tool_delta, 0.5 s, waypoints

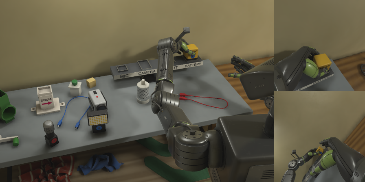R 405 764 1156, -93 -17 33, 35 -11 93, 96, tips 15 -12 123, 21 106 124, 4 106 125, -13 107 122, -28 104 102. L 251 808 1357, 70 68 20, 20 8 -98, 45, tips 26 -20 123, 22 -81 125, 5 -79 125, -12 -77 121, -28 -73 109. Base. Camera 926, 0 61 79, 100 0 0

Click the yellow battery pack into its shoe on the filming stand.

R497503501500500500500 L507499496497497497486t495462486i498528494m500513497r500504499l500500500 B500500500
